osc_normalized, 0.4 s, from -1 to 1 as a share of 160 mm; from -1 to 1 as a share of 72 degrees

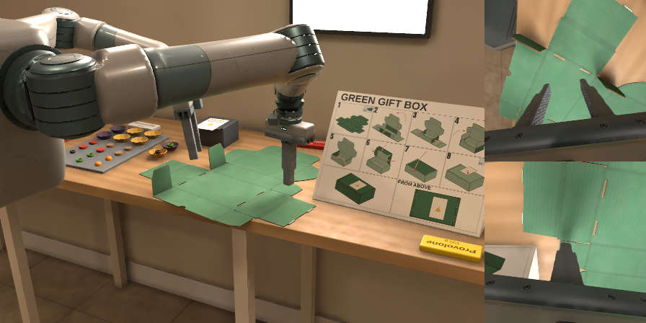R 736 -169 45, -1 0 -100, 1 100 0, 0. L 644 92 97, 4 -15 -99, 80 60 -6, 62. Base. Camera -348 -951 633, 70 61 -37, 65 -76 -3

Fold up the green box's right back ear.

[0.047, -0.070, 0.001, 0.000, 0.000, 0.000, 1.00, 0.006, -0.293, -0.263, -0.049, -0.048, -0.351, -0.40, 0.000, 0.000, 0.000]
